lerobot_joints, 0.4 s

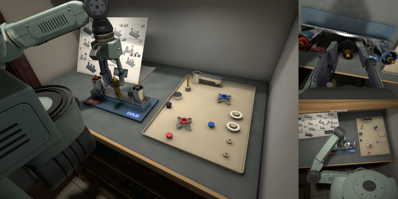R joints -96 106 63 125 61 102 125, 523 166 109, 0 0 -100, 33 -94 0, 45. Torso joints 582. Base. Camera 190 -288 403, 61 53 -59, 61 -79 -9
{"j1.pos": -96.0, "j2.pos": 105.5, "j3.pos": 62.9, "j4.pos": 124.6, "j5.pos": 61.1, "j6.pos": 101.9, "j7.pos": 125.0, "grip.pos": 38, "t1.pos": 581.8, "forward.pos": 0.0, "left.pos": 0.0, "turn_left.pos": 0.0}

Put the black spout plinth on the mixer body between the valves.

{"j1.pos": -96.7, "j2.pos": 103.0, "j3.pos": 67.9, "j4.pos": 128.4, "j5.pos": 65.8, "j6.pos": 98.3, "j7.pos": 124.4, "grip.pos": 33, "t1.pos": 582.5, "forward.pos": 0.0, "left.pos": 0.0, "turn_left.pos": 0.0}
